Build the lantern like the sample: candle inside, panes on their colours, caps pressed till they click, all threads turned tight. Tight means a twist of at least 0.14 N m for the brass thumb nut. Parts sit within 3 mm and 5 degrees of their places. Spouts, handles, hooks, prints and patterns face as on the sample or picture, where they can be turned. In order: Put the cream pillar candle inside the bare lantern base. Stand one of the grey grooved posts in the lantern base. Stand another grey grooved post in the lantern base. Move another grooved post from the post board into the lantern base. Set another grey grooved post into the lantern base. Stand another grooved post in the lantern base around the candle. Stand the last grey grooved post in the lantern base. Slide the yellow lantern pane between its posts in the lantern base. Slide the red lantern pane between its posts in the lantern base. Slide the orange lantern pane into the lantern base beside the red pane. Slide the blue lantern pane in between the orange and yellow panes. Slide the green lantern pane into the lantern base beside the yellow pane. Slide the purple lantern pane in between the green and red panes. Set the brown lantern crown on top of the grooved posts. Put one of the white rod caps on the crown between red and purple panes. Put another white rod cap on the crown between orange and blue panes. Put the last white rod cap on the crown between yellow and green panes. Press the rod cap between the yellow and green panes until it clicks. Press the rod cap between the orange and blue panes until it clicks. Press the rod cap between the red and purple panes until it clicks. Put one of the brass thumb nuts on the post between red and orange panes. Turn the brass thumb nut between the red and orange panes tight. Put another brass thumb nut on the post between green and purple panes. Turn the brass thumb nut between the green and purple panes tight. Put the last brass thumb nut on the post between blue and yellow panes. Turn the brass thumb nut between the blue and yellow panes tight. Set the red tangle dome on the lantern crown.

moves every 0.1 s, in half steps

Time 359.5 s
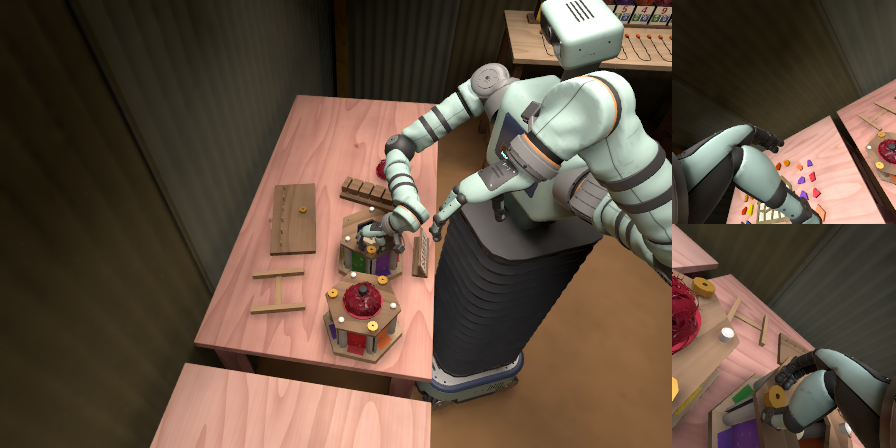C549 R518741433500600500409500541034t513516604i521562605m506562605e542703498 L544614347500600500597500524081t513510603i518411604m503410605e619619333

R503498505500464500500
R503498505500434500500
R501498504498412500500
R501496504498402500500
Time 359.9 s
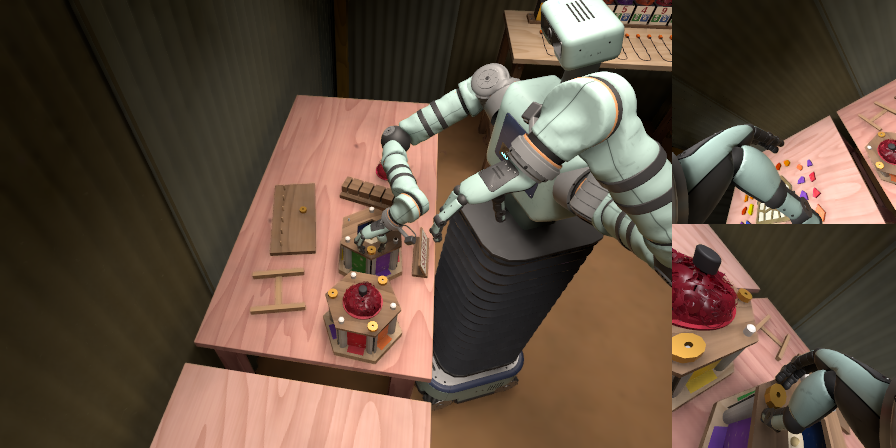C549 R518741433500600500400500498035t513516604i521563605m506563605e540701509 L544614347500600500597500524081t513510603i518411604m503410605e619619333

R502496502498398500500e477454579
R500496500498396498500
R500496502500396498500
R502496502498396500500
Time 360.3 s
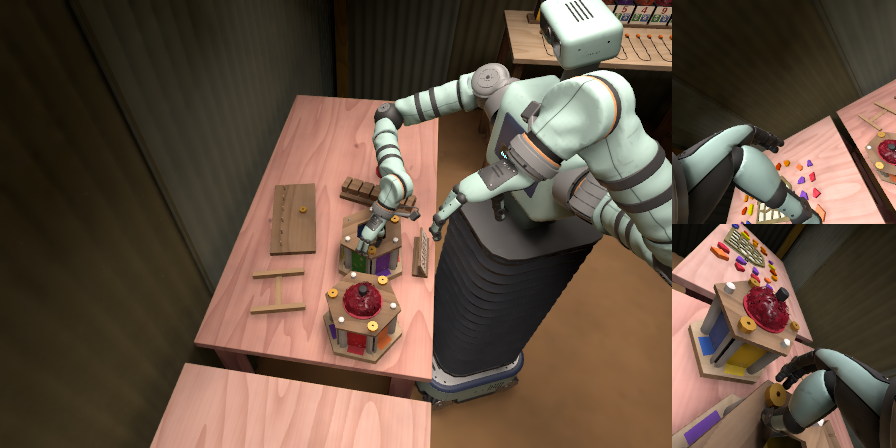C549 R518741433500600501430501428035t513516604i521563605m506563605e536691524 L544614347500600500597500524081t513510603i518411604m503410605e619619333

R504496503498396498500
R500494502498398498500
R498494502498400498500
R498494502498398498500
